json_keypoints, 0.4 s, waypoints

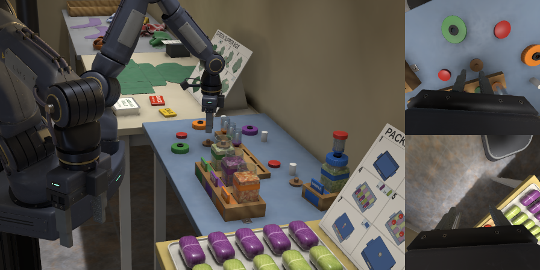R 353 -502 237, 0 0 -100, 24 97 0, 76. L 357 415 69, 0 0 -100, -14 99 0, 28. Base. Camera 727 -1217 742, -22 90 -39, 97 25 3
{"right": {"points": [352.8, -501.9, 356.9, 341.5, -548.2, 236.8, 364.0, -455.3, 236.9]}, "left": {"points": [357.1, 415.3, 189.3, 353.4, 438.8, 69.2, 360.3, 390.8, 69.4]}, "base": [0.0, 0.0, 0.000]}

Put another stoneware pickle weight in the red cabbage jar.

{"right": {"points": [352.1, -502.7, 356.8, 341.5, -548.5, 236.4, 364.0, -455.5, 237.1]}, "left": {"points": [351.6, 426.1, 169.3, 348.7, 449.5, 49.3, 355.1, 402.4, 49.4]}, "base": [0.0, -0.1, 0.000]}
